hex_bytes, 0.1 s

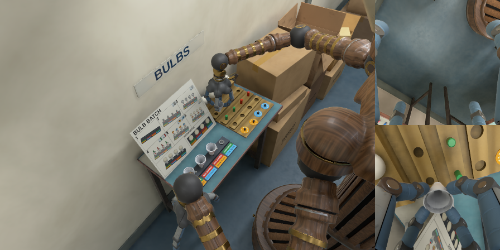R 49 1108 1010, -4 100 -3, -23 -4 -97, 48, tips 0 -32 179, 34 0 178, 0 35 179, -33 0 178. L -75 957 315, 0 100 0, 67 0 75, 195, tips 0 110 179, 110 0 179, 0 -110 179, -110 0 179. Base. Camera 1219, -9 78 62, 99 11 0

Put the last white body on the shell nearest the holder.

85988F7F6800800800D47800800800800800800800800800800800800800800800800800800000800800800800800800800800800800800800800800800
